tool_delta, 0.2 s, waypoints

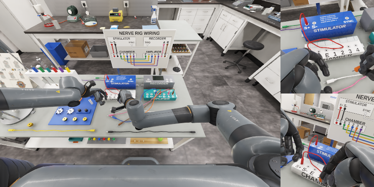R -131 512 347, -46 86 22, -7 -28 96, 0, tips 13 43 124, 24 47 122, 6 62 126, -14 43 56. L -221 514 336, 48 83 -28, 16 -40 -90, 10, tips 17 -28 108, 26 -64 109, 6 -44 75, -13 -40 66. Base. Head 0 52. Camera 664, 0 79 62, 100 0 0

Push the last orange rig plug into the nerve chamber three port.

R488532504506484491500t506523491i500496498m500485494r500500500 L485490492513488498499t500500500i500499500m500500500r500500500 B500500500
